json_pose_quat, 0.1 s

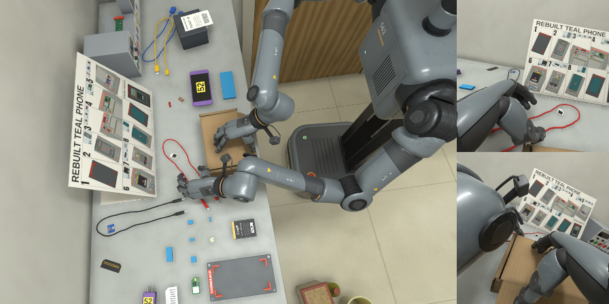R 565 176 933, 9 23 -97, 99 -12 6, 96, tips 17 -11 122, 29 104 124, 6 105 125, -18 107 121. L 713 245 905, 33 -63 -70, -90 -44 -2, 48, tips 17 -14 123, 26 -79 125, 6 -79 124, -15 -79 121. Base. Camera 574 501 1792, 2 -34 -94, -100 6 -4
{"right": {"position": [0.565, 0.176, 0.933], "rotation": [0.055, -0.742, -0.660, -0.109], "gripper": 0.096, "thumb": [0.017, -0.011, 0.122], "index": [0.029, 0.104, 0.124], "middle": [0.006, 0.105, 0.125], "ring": [-0.018, 0.107, 0.121]}, "left": {"position": [0.713, 0.245, 0.905], "rotation": [0.196, 0.782, -0.490, 0.332], "gripper": 0.048, "thumb": [0.017, -0.014, 0.123], "index": [0.026, -0.079, 0.125], "middle": [0.006, -0.079, 0.124], "ring": [-0.015, -0.079, 0.121]}, "base": [0.000, 0.000, 0.000]}

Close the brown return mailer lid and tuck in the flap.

{"right": {"position": [0.555, 0.173, 0.926], "rotation": [0.039, -0.736, -0.664, -0.125], "thumb": [0.017, -0.013, 0.121], "index": [0.029, 0.106, 0.123], "ring": [-0.017, 0.099, 0.124]}, "left": {"position": [0.711, 0.247, 0.905], "rotation": [0.193, 0.786, -0.483, 0.334], "index": [0.027, -0.079, 0.125], "ring": [-0.016, -0.079, 0.121]}}
